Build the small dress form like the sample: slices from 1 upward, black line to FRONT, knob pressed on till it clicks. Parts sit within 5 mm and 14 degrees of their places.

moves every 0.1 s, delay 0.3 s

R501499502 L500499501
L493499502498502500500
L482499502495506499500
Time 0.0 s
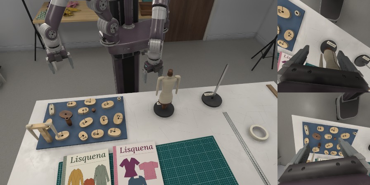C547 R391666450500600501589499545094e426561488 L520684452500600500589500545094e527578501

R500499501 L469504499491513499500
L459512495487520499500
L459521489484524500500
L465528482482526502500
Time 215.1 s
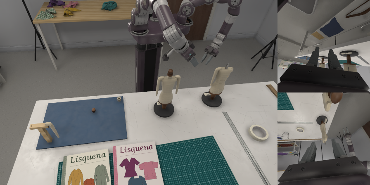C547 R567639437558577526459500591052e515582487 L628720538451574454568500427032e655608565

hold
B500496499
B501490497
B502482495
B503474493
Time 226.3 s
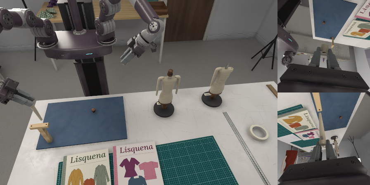C547 R380655380563577508486500599018e347587440 L478638435434574491514500401024e476563486

B508527515
B510535520
B512542524
B514548527
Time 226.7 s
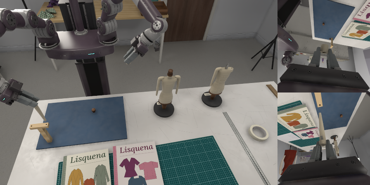C547 R388655379564577510484500599018e353587439 L484637436434575489516500401024e480563486

B515553530
B516559534
B517563536
L502500502 B518567538
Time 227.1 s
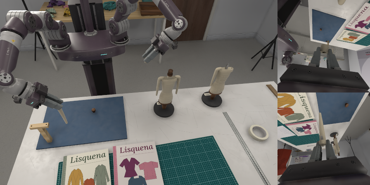C547 R417655376562577514477500597018e376587434 L510638439435574485523500403024e500564489

B519570540
B520572541
B520573541
B519572541
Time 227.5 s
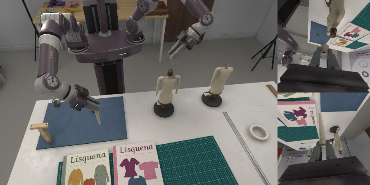C547 R460655376561577521467500594018e411587429 L546638448437574478533500405024e529563497

B518571540
B518568539
B518565537
B517561535
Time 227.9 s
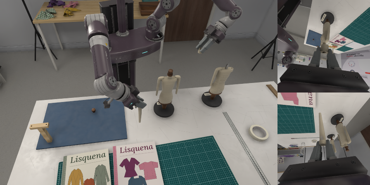C547 R510655381557577528456500590018e454586428 L586638463440574471544500410024e563563509

B516557532
B514552530
B513545526
B511538522
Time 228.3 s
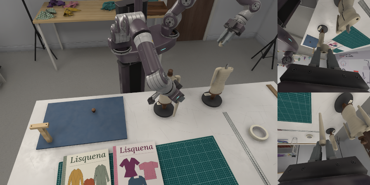C547 R552655390554577534447500585018e493586431 L619638480443574464553500415024e592563523

B509532518
B507524514
B505516509
B503508504
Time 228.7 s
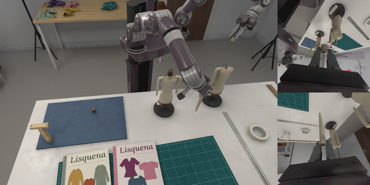C547 R580655399552577537441500581018e520586436 L641638494446574460559500419024e612563536

hold
hold
hold
hold
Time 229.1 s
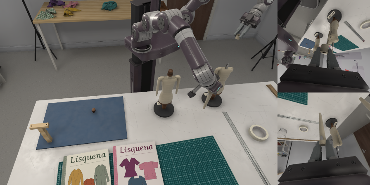C547 R589655402551577539439500579018e530587438 L647638498447574459561500421024e619563541

hold
R510500508500502500500
R520501516500504500500
R533503525500506499500
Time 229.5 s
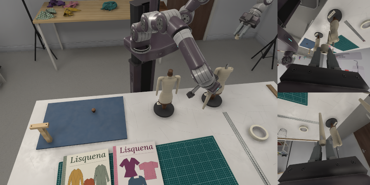C547 R588655402551577539439500579018e530587438 L646638498447574459561500421024e619564541

R544504533500508499500
R551505538500509499500
R553505540500510498500
R553505542500511498500
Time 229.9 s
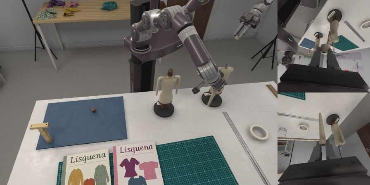C547 R599656409554577536444500583018e533584442 L647638498447574459561500421024e619564541

R552505543500511498500
R551504542500511497500
R551505542500511497500
R551505543499512497500
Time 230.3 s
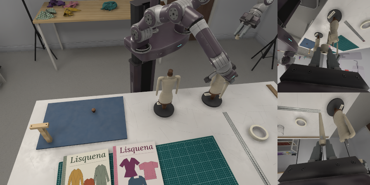C547 R621659426559576527457501590018e543581452 L647638498447574459561500421024e619564541

R547504546499512497500
R535503550500512498500
R522502552502511499500
R507501543502509500500
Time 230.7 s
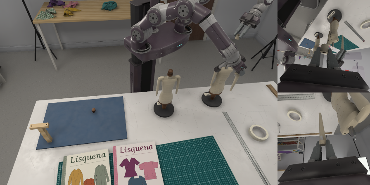C547 R642661443565574517472503596018e553582463 L647638498447574459561500421024e619564541

R497501530502505501500
R494502516502502502500
R497502505
R499502500
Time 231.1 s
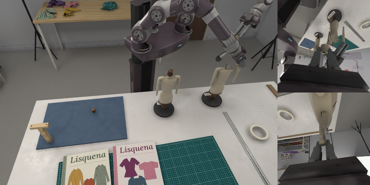C547 R650663462567574508486502599018e558580476 L647638498447574459561500421024e619563541

hold
hold
hold
hold
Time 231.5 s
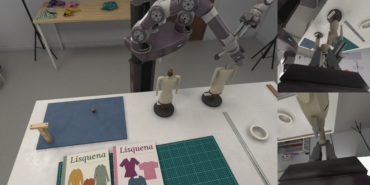C547 R650664465566575509487500599018e558580478 L647638498447574459561500421024e619564541

hold
R498499500 L498499499
R497499499 L497499499
L497499500
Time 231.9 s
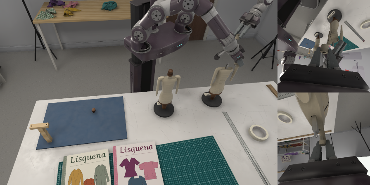C547 R650664465566575509487500599018e558580478 L647638498447574459561500421024e619563541

hold
hold
hold
R494502499499500499500
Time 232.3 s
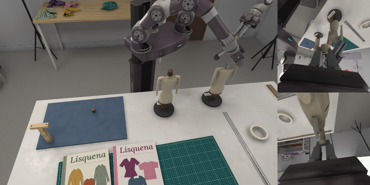C547 R649664464566575509487500599018e558580478 L646638498447574459561500421024e619563541

R490504498
R491506498499500500500
R495508499
R497510500
R498510500
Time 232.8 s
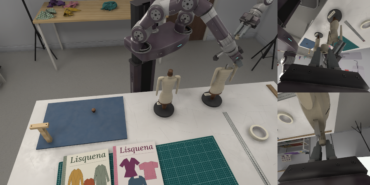C547 R648665464566574508487501599018e557580478 L647638498447574459561500421024e619563541

R498509500
R498508500
R498504501
hold
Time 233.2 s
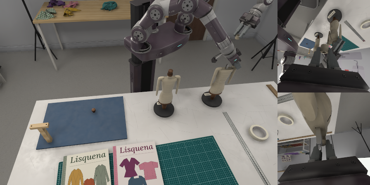C547 R647669464566575508487501599018e558582477 L647638498447574459561500421024e619563541

hold
hold
R498501500500500500514
hold
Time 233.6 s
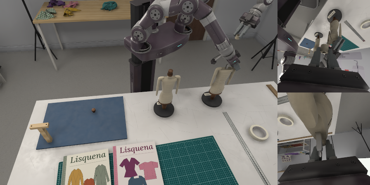C547 R647671464566575508487502599018e558583477 L646638498447574459561500421024e619563541

hold
hold
R496494501
R492486500
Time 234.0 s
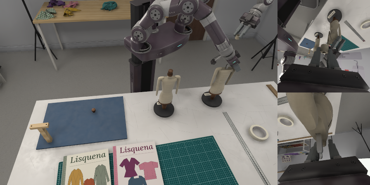C547 R647671464566575508487502599032e558583477 L647638498447574459561500421024e619563541

R489479499
R487475498
R487474493501500499500
R491471485503502497500
